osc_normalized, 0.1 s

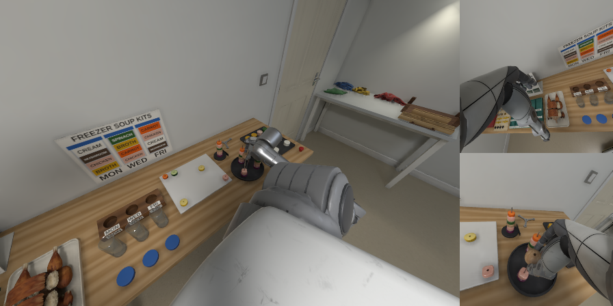R 329 -642 185, 24 15 -96, 53 -85 0, 21, tips 14 24 134, 16 75 136, 7 48 72, -11 45 64. L 473 118 636, 0 0 -100, -100 0 0, 104, tips 9 10 133, 25 -112 135, 6 -113 135, -11 -113 131. Base. Head -59 43. Camera 96 -73 765, 37 -63 -68, -86 -51 0

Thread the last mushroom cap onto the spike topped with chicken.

[0.000, 0.000, -0.019, 0.000, 0.000, 0.000, 0.88, 0.000, 0.000, 0.000, 0.000, 0.000, 0.000, 0.000, 0.000, 0.000, 0.000, 0.000, 0.000, 0.000, 0.000, 0.000, 0.000, 0.000, 0.000, -1.00, 0.000, 0.000, 0.000, 0.000, 0.000, 0.000, 0.000, 0.000, 0.000, 0.000, 0.000, 0.000, 0.000, 0.000, 0.000, 0.000, 0.000]
